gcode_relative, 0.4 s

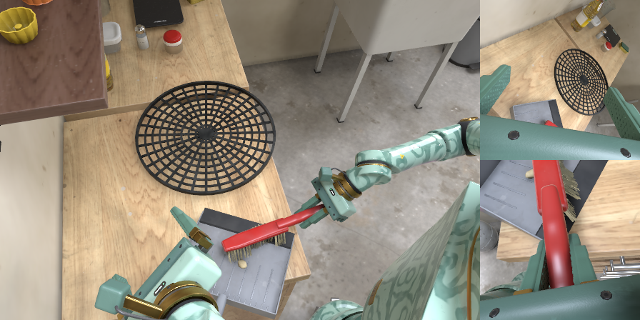R 354 -99 926, 42 60 -68, 80 -60 -4, 22. L 480 235 1293, 76 -38 -53, -19 -91 38, 110. Camera 282 342 1817, 27 -47 -84, -85 -53 2

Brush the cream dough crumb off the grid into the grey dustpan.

T1 G91 G1 X16.1 Y-11.4 Z38.3 A0.4 B0.0 C1.3 S0.0
T2 G91 G1 X-0.2 Y0.3 Z0.0
